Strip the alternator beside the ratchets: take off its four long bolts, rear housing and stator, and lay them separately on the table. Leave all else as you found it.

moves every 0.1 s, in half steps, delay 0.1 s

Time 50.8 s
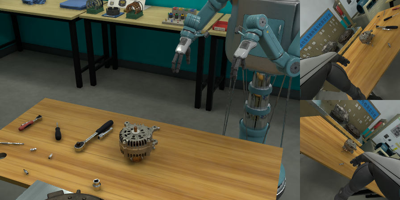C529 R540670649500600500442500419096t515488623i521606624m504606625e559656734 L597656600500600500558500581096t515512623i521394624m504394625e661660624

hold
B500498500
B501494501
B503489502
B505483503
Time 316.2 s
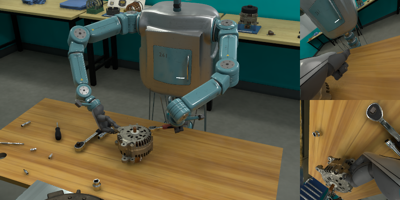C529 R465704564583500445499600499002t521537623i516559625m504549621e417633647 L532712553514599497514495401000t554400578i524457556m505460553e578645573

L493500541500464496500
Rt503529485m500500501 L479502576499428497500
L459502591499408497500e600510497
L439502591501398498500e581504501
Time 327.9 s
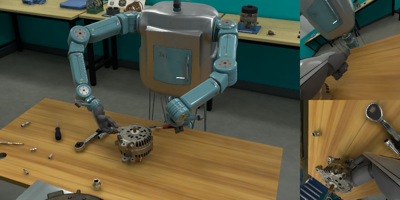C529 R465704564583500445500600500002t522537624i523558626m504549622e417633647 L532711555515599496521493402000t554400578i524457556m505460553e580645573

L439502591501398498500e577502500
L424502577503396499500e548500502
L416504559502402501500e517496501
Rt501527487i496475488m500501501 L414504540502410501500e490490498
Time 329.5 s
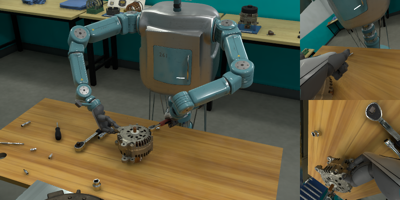C529 R465704564583500445500600500002t522536624i523557626m504550623e417633647 L529711564515599500548493413000t554400578i524457556m505460553e590646572

L512502444504558495500
L502504496502506496500
L490506546499456497500
L474504583499420497500
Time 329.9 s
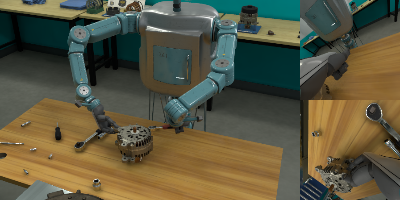C529 R465704564583500445500600500002t522536624i523557626m504550623e417632647 L532711553515599496513494401000t554400578i524457556m505460553e576645573

L456506592501404498500e596508497
L436506589501396498500
Rm500500499 L424506576503398499500
L417506557503404499500
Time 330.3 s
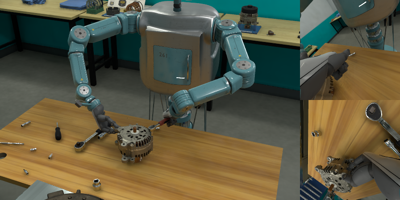C529 R465704564583500445500600500002t522536624i523557626m504550623e417633647 L524711571514599503570492429000t554400578i524457556m505460553e596646572

L417508537502412501500
L422508522500422500500e469488495
L432508511500434500500e459488495
L477506503503478499500e481494498
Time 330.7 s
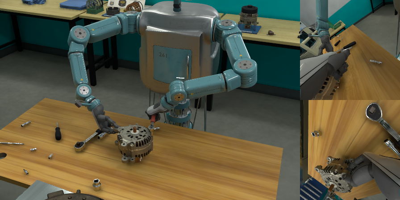C529 R465704564583500445500600500002t522536624i523557626m504550622e417633647 L506711580508599511599493486000t554400578i524457556m505460553e595645572

L530508496503528499500
L569508487501564498500
L584506474502582496500e525528509
L587506458503592497500
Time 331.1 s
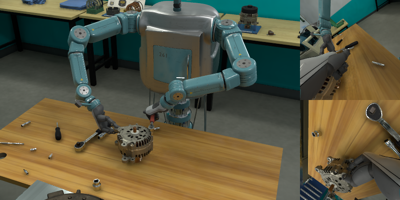C529 R465704564583500445500600500002t522536624i523557626m504550622e417632647 L509711580509599511597494478000t554400578i524457556m505460553e596644572

L586506440503600497500
L579504422504606495500
L563506410504606495500
L543504410504598495500e382482499
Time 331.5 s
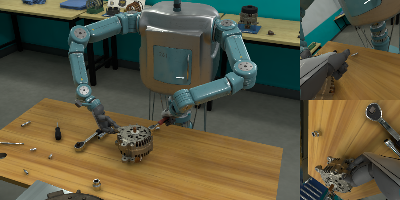C529 R465704564583500445500600500002t522536624i523557626m504550622e417632647 L526711568514599503561493421000t554400578i524457556m505460553e594647573

L524504417502584495500e371480510
L510504449502550496500
L499502508502496496500
L490504557500448496500
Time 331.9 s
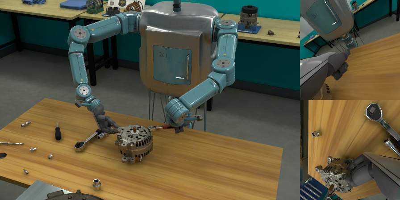C529 R465704564583500445500600500002t522536624i523557626m504550622e417632647 L532711552514599496510495401000t554400578i524457556m505460553e574644574

L472504586499416497500
L452504592499402497500
L433506586501396498500
L422506572502398501500e540502503
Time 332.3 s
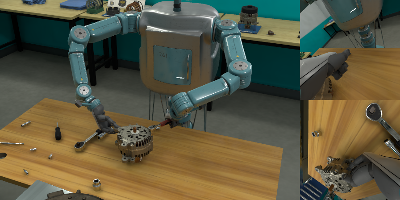C529 R465704564583500445500600500002t522536624i523557626m504550622e417633647 L527711567515599502558493419000t554400578i524457556m505460553e593647573

L414508554502404501500e509496500
L414510536500412500500
L421508519500422500500
L440506511503442499500
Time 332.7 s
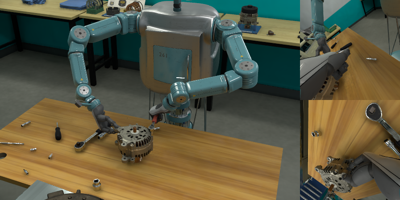C529 R465704564583500445500600500002t522536624i523557626m504550622e417632647 L509711579509599510597493476000t554400578i524457556m505460553e597647573

L492508503503492499500
Rt502528487i497475487m500500501 L544508494501542498500
L578506482502572496500
L584506470502584496500
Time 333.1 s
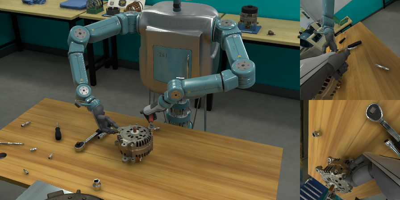C529 R465704564583500445500600500002t522536624i522557626m504550622e417632647 L506711580507599512599494487000t554400578i524457556m505460553e596646573

L586506455503594497500
L586506436503604497500
L576502418504608495500e430492495
L557502407504606495500e394486496
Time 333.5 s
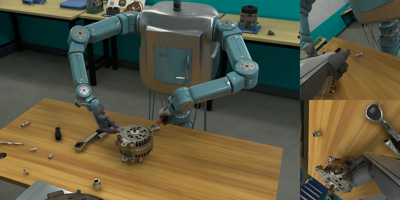C529 R465704564583500444499600500002t521536624i520557625m504550622e417633647 L523711571513599505571494430000t554400578i524457556m505460553e596647573

L537502409502596495500e378486504
L520502421502580496500e373490513
L505502469502534496500
L496500529502478496500
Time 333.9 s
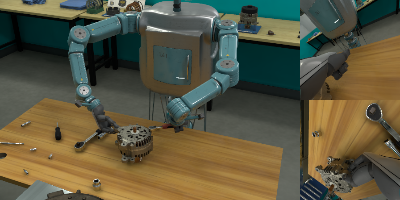C529 R465704564583500444499600500002t521536624i520557625m504550622e417633647 L532711552514599496512494401000t554400578i524457556m505460553e575645573

L483502571499434497500
L467502588499412497500e602508493
L446502592501400498500
L427502584503396499500
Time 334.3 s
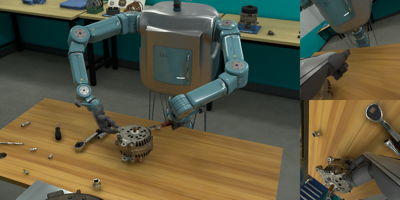C529 R465704564583500444499600500002t521536624i520557625m504550622e417633647 L529711563515599500547493412000t554400578i524456556m505460553e590646572

L418504566502400501500
Ri499476488 L415506547500408500500
L419506529500418500500e476486494
L425504517502428501500
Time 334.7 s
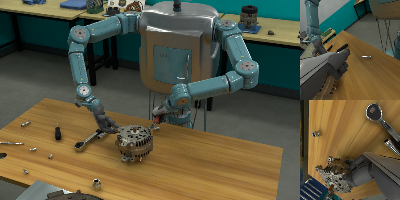C529 R465704564583500445499600500002t521536624i521557625m504550623e417633647 L512711578511599509594493465000t554400578i524456556m505460553e598647573

L448506507502452501500
L504506500501504498500
L554504492502550496500
L580504479502576496500
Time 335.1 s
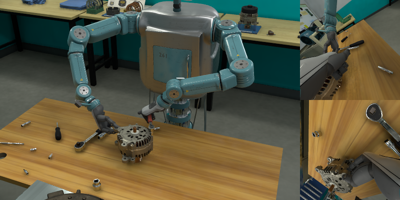C529 R465704564583500445499600500002t522536624i522556625m504550622e417633647 L503711581507599512600494495000t554400578i524457556m505460553e594645572

L583502467503586497500
L584502450503594497500
L582502429503604497500
L572502414505608498500e423494496
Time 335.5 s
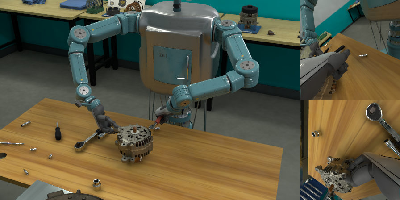C529 R465704564583500445499600500002t522536624i522556625m504550622e417633647 L520711574513599506581493442000t554400578i524457556m505460553e598646573

L553502407506604496500e389484498
Rm500499499 L531500411504592495500e374484507
L515498423502576495500e371492519
L505500454502546496500e409498518
